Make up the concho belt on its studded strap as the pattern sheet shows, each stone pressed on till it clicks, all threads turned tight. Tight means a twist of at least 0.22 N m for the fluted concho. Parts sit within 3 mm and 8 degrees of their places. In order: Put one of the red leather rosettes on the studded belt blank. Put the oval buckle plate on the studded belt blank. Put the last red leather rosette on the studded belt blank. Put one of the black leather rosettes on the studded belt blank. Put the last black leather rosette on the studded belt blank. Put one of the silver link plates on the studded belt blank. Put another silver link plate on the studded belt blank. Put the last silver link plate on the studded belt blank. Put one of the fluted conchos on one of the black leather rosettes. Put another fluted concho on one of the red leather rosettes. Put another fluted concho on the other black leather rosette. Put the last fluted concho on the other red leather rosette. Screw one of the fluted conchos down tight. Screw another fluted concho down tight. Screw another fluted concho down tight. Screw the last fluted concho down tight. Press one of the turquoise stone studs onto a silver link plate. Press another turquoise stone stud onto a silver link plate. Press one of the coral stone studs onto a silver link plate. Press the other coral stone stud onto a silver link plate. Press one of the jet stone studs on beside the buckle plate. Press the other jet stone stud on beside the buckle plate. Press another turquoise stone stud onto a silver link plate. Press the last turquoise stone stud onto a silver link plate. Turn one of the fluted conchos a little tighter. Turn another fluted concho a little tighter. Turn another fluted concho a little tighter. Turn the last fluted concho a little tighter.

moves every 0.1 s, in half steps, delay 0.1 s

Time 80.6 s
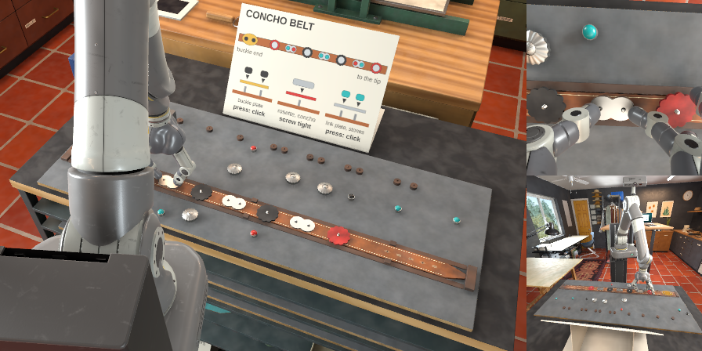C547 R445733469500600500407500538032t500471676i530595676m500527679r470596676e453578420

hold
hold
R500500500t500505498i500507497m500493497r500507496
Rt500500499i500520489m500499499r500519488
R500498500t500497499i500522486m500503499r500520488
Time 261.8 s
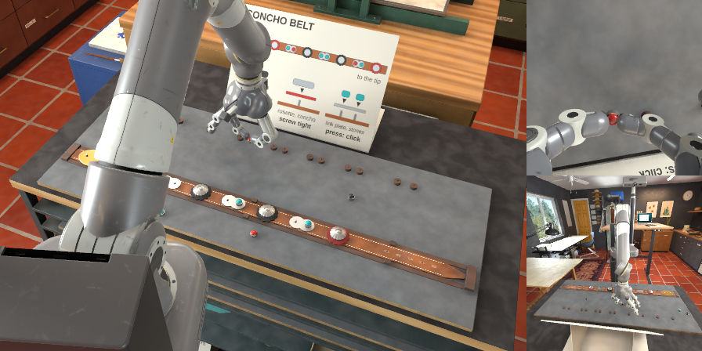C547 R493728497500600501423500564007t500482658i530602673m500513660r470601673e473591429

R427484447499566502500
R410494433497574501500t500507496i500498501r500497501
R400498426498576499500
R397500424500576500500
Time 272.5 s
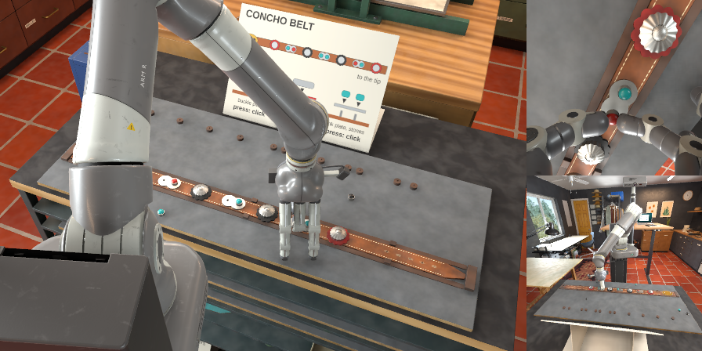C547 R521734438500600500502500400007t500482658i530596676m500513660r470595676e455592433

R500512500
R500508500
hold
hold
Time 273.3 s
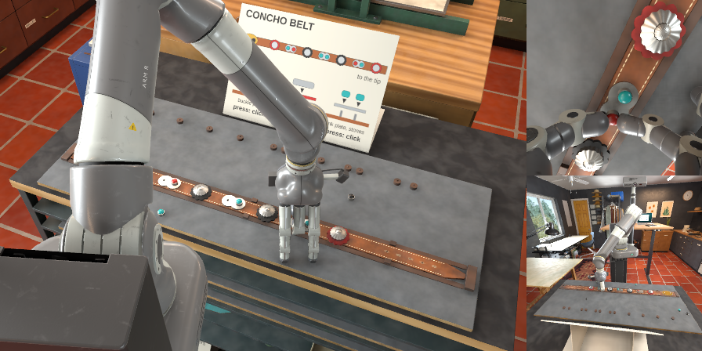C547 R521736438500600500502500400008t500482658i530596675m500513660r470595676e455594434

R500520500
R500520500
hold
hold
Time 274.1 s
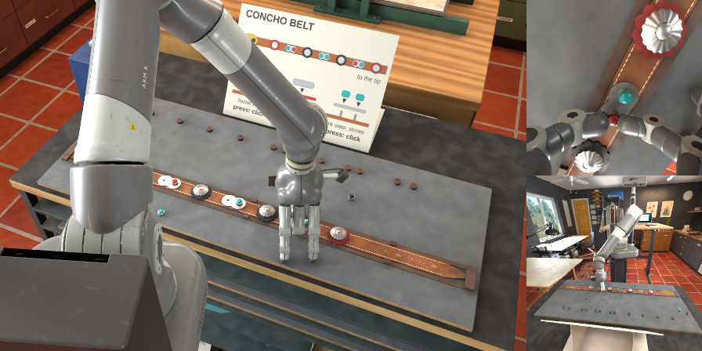C547 R521737438500600499502499400008t500482658i530597675m500514660r470597676e455594435

R500494500t500496500i500501499m500505500r500500499
R500488500t500495500i500506497m500507500r500506497
R500478500i500518490m500506500r500519489
R502470501500498500500t500497500i500520488r500520488
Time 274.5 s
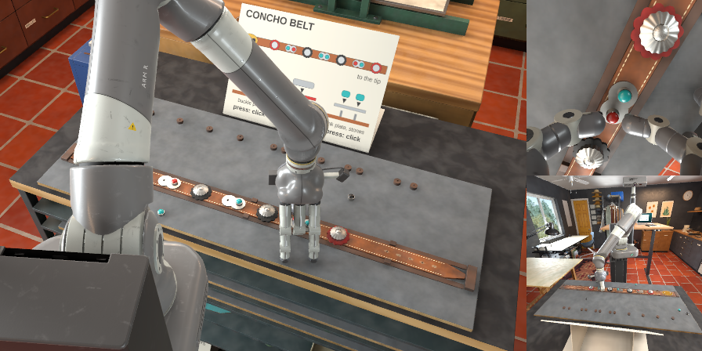C547 R521735438500600500502500400018t500478657i530601673m500519660r470600674e455593434

R514460507500490500500i500517488r500516489
R528456516500478500500i500511492r500511491
R550462526500462500500i500507494r500508494
R567472537500448500500
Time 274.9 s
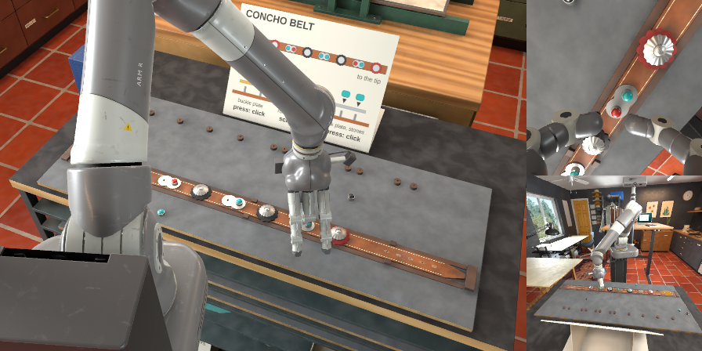C547 R526726440501600500515500401023t500476657i530622660m500522660r470620660e454588430

R586484548499440502500r500503498
R597496553500438500500i500501499
R592512549500440500500
R573524541502444501500
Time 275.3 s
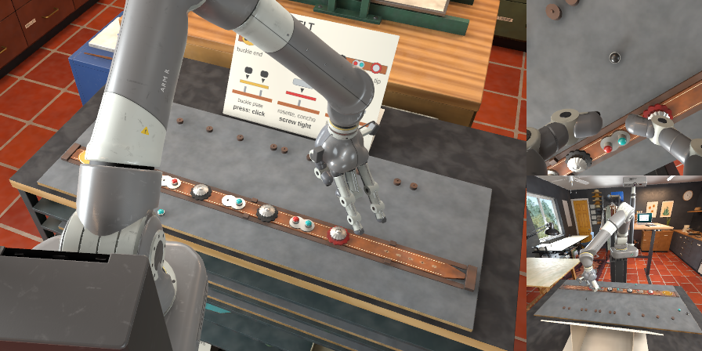C547 R545723451500600500557499418023t500475657i530624657m500522660r470624657e468591431

R552534530503456499500
R536538519501472498500
R517526511501486498500
R504510505
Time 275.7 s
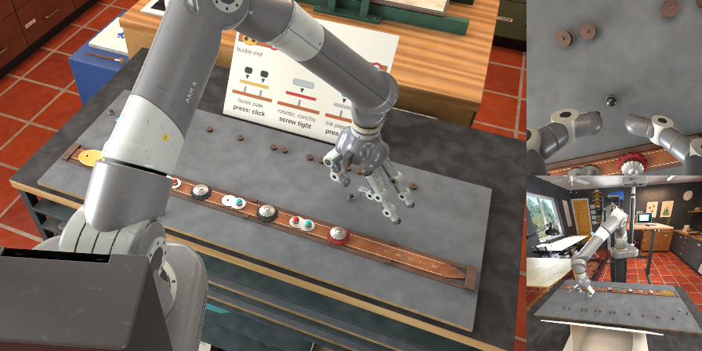C547 R556730457499600499578500438023t500475657i530624657m500522660r470624658e481600433

hold
hold
R497514501
R497528501
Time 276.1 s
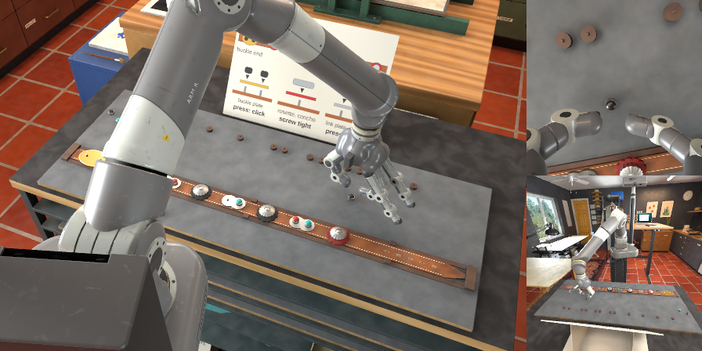C547 R556731457500600500579500438023t500475657i530624657m500522660r470624658e482600433

R499532502
R499526502
R498520499
R498514499
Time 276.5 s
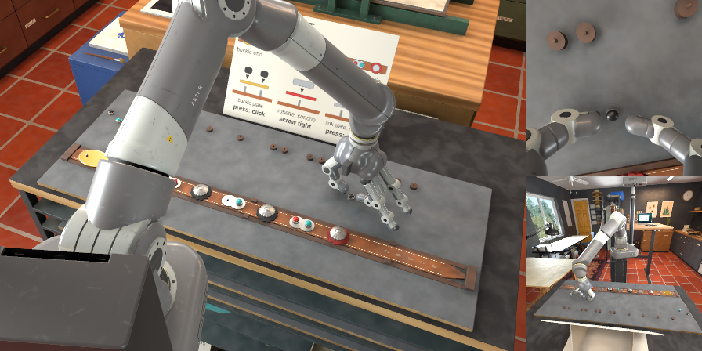C547 R555737457500600500579500438023t500475657i530624657m500522660r470624658e483604435

R500506500
hold
R500500500
hold
Rt500504500m500496500
Rt500505500
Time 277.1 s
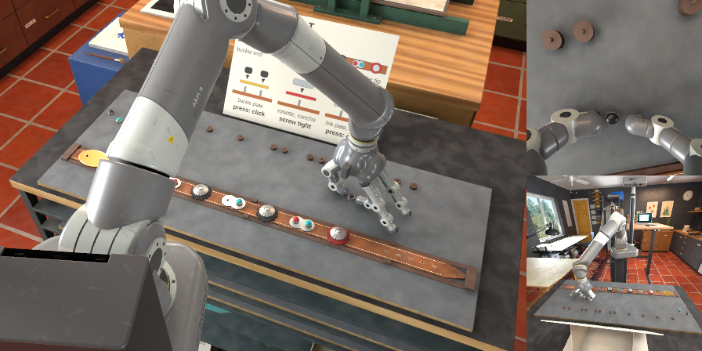C547 R555739457500600500579500438023t500475657i530624657m500522660r470624658e484605435

Rm500496500
Rt500504500m500496500
Rm500496500
Rt500503500m500496500
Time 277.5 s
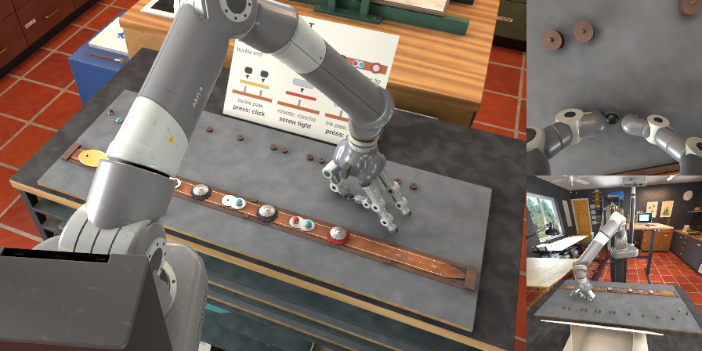C547 R555739457500600500579500438014t500480658i530624657m500518660r470624658e484605435

Rt500503500m500496500
Rt500504500m500496500
Rt500499500m500499500
Rt500501499i500498502m500496498r500499500
R500500500t500502498i500493506m500496497r500497503
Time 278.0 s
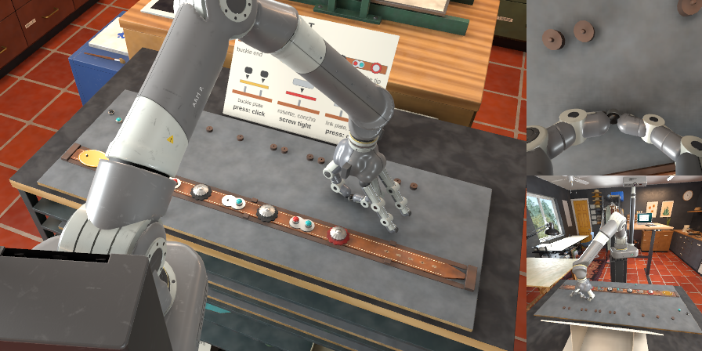C547 R555739457500600500579500438008t500483658i530624657m500514660r470624658e484605435

R500496500t500503498i500493506m500495497r500496503
R500492500i500493506m500495498r500498502
R500486500t500504499i500493505r500497502
R500482500t500504498m500494497r500494505
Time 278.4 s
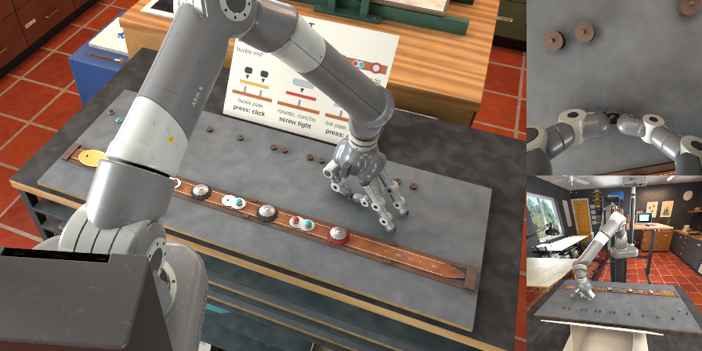C547 R555738457500600500579500438007t500482658i530618663m500513660r470619662e484604435

R500476500t500505498i500495503m500492496r500493505
R497470501i500493504r500493505
R483466503500494500500t500506497i500492505m500491495r500496503
R467466507500484500500i500492505m500490495r500494503
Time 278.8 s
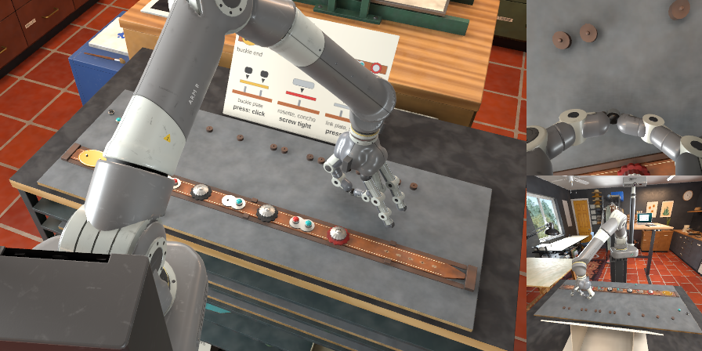C547 R555733457500600500579500438007t500483658i530610668m500513660r470611668e482601433

R443468510500474500500i500492505r500495503
R421472515500466500500i500493504
R397484521499462502500r500494503
R381496524499460502500
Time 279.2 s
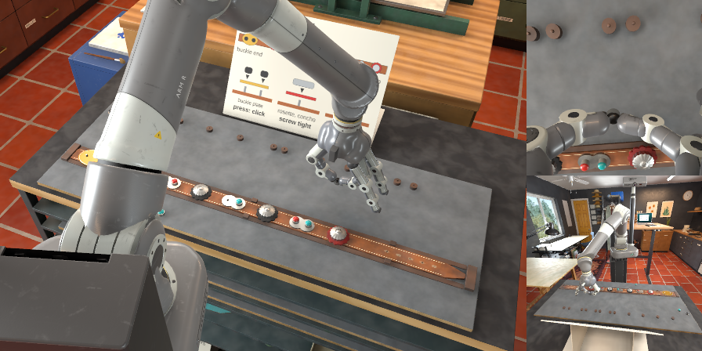C547 R543726459501600501589500454007t500483658i530600674m500513660r470606671e474592430

R374500524497458501500i500497501r500495503
R374500524498458499500m500489494r500495503
R374500524500460500500
R374500524499460502500i500499500r500498501e438480485
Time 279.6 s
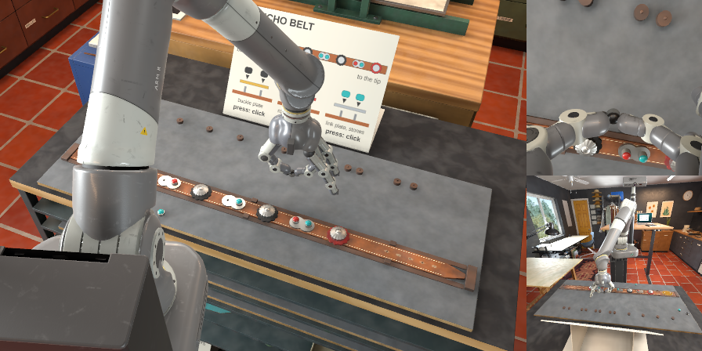C547 R516725465501600500599499484007t500483658i530596676m500513660r470600675e460584425

R374500524499458502500
R372502526499458502500
R374500524499460502500
R375500522499460502500
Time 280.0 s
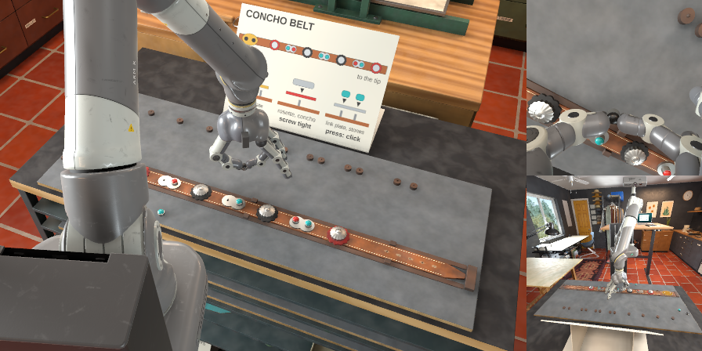C547 R488725470501600500599499516007t500483658i530595676m500513660r470598676e447580422

R374500524499460502500
R374500524500458500500
R372500526502458501500
R375500525501460503500
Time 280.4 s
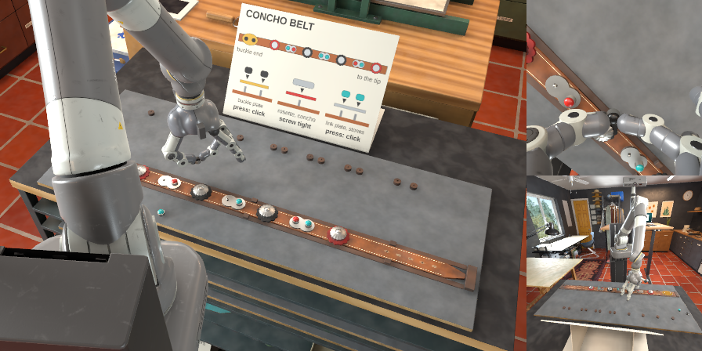C547 R460725475501600500589500546007t500483658i530595676m500513660r470598676e435579418

R375500525499460502500
R374500524500458500500
R374500524502458501500
R376502524502460501500
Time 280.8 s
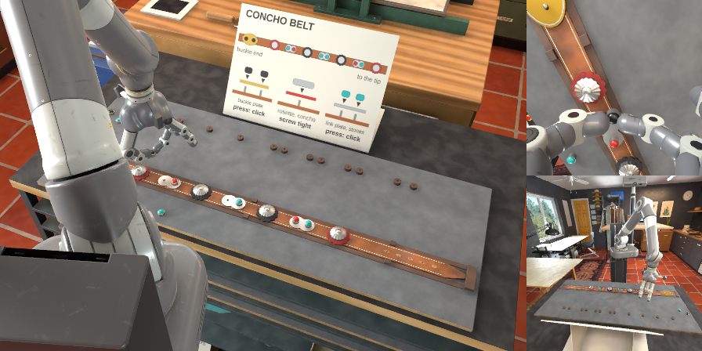C547 R432725480500600500570500571007t500483658i530595676m500513660r470598676e425581417

R392508522500462500500
R411518518500464500500
R437524511501472503500
R460526507501480503500
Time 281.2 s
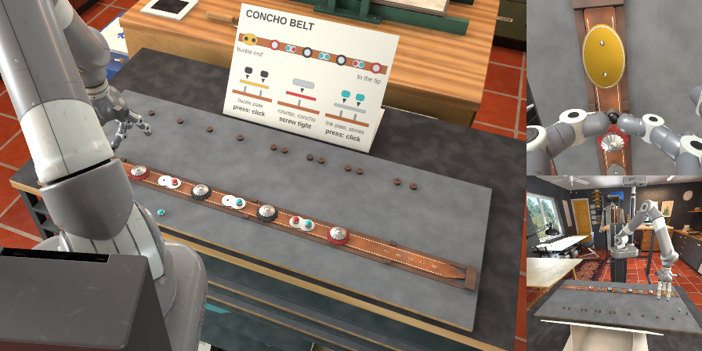C547 R408727485501600500546500589007t500483658i530595676m500513660r470598676e416586418

R481516504
hold
hold
hold
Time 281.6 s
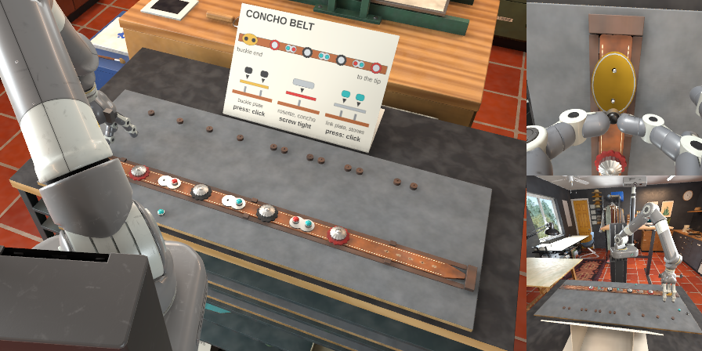C547 R402731486500600500538500593007t500483658i530595676m500513660r470598676e414589420

R502500501500500500500
hold
R496502502
R491506503
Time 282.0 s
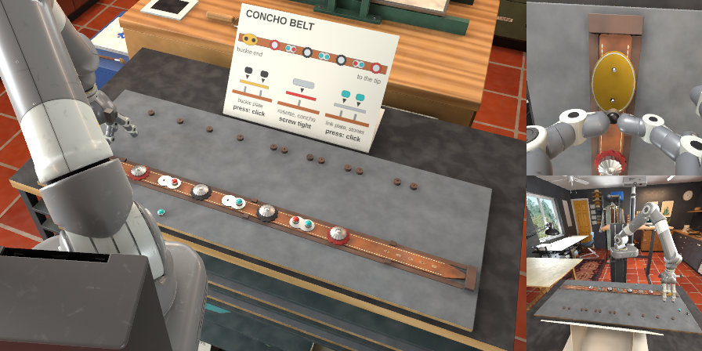C547 R403731486500600500538500593007t500483658i530595676m500513660r470598676e414589420

R488512504
R491514503
R496512502
R499510502
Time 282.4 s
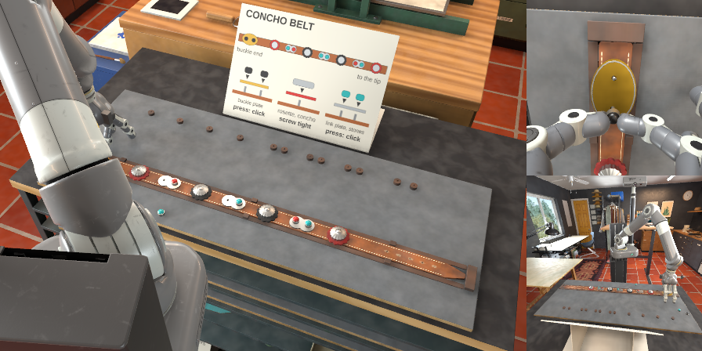C547 R400733487500600500538500593007t500483658i530595676m500513660r470598676e413591421

R500510500
R500512500
R501510498
hold
